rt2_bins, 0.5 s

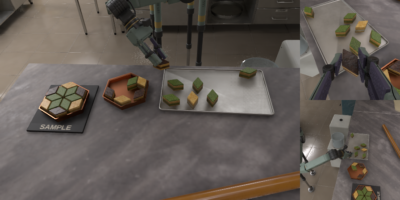R 732 -234 964, 56 51 -66, 68 -74 0, 33. Camera 1503 -343 1541, -69 5 -72, 15 99 -7

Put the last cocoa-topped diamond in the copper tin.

0 119 42 120 127 129 132 191
